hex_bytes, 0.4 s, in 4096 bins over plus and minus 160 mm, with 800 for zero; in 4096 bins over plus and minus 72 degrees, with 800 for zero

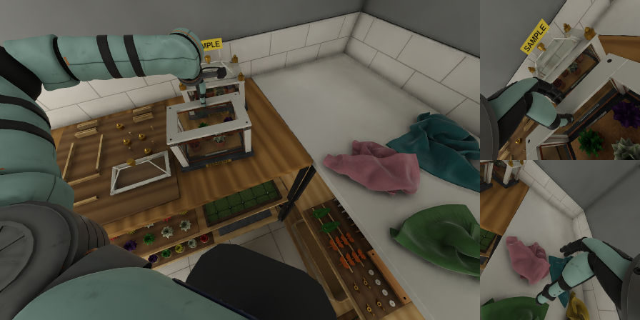R 400 206 145, 0 100 0, 14 0 99, 81, tips 13 -10 103, 18 89 104, 3 90 105. L -142 340 465, 0 100 -5, 24 -5 -97, 26, tips 13 -20 104, 20 -59 105, 6 -59 105. Base. Head 20 47. Camera 493, -5 83 55, 100 6 0

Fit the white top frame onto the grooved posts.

8008008008008008000008008008008008008008008008008007FA828800800800DBE800800800800800800800800800800800800800800
